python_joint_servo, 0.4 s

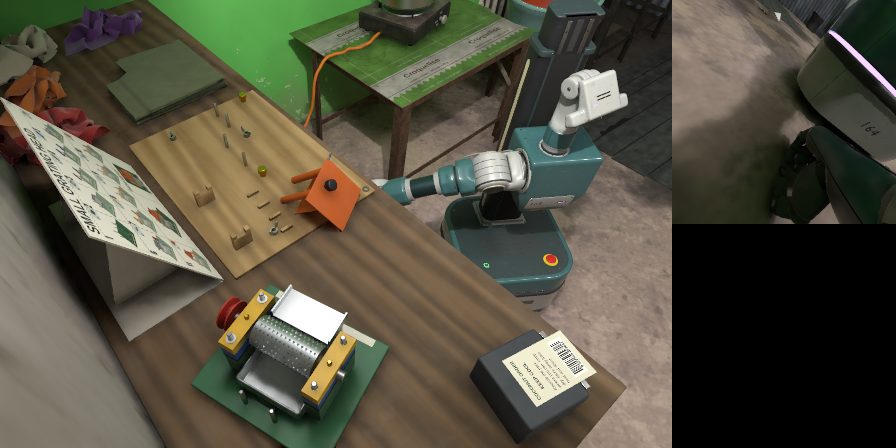R joints 156 112 90 75 32 39 -40, -143 -347 -4, 0 2 -100, 4 100 2, 14, tips 17 26 106, 17 68 108, 6 43 74, -10 40 66, -21 39 60. Torso joints 116. Base. Camera 991 -667 1556, -64 4 -77, 8 100 -2
arm.servo_j([2.716, 1.957, 1.579, 1.301, 0.565, 0.675, -0.699])
arm.gripper.move(0.014)
arm.move_thumb(0.017, 0.026, 0.106)
arm.move_index(0.017, 0.068, 0.108)
arm.move_middle(0.006, 0.043, 0.074)
arm.move_ring(-0.010, 0.040, 0.066)
arm.move_little(-0.021, 0.039, 0.060)
torso.move(0.116)
base.move(0.000, 0.000, 0.000)

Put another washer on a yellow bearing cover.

arm.servo_j([2.719, 1.962, 1.577, 1.292, 0.561, 0.680, -0.693])
arm.gripper.move(0.007)
arm.move_thumb(0.018, 0.031, 0.106)
arm.move_index(0.018, 0.062, 0.108)
arm.move_middle(0.006, 0.043, 0.075)
arm.move_ring(-0.010, 0.040, 0.067)
